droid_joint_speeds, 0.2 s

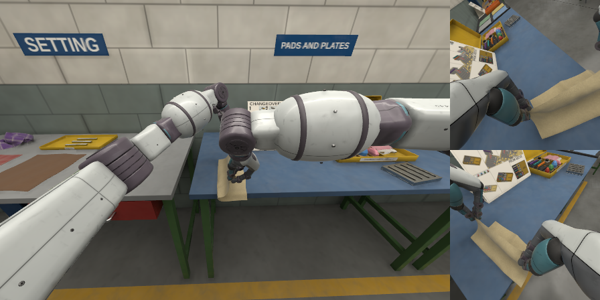R joints 137 35 -99 120 71 -91 164, 702 -25 950, 27 45 -85, 36 -87 -34, 0, tips 15 54 152, 29 55 152, 5 67 156. L joints 117 9 -60 50 82 -89 -48, 928 -27 956, 2 21 -98, -9 97 21, 0, tips 20 -51 154, 31 -63 155, 6 -64 155. Torso joints 323. Base. Camera 258 0 1300, 88 0 -48, 0 -100 0

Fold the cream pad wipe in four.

[-0.13, 0.18, 0.00, 0.05, -0.07, 0.17, -0.06, 1.00, 0.000, 0.000, 0.000, 0.000, 0.000, 0.000, 0.000, 0.000, 0.000, 0.02, -0.17, -0.14, -0.16, -0.14, -0.02, -0.01, 1.00, 0.000, 0.000, 0.000, 0.000, 0.000, 0.000, 0.000, 0.000, 0.000, 0.000, 0.000, 0.000, 0.00]
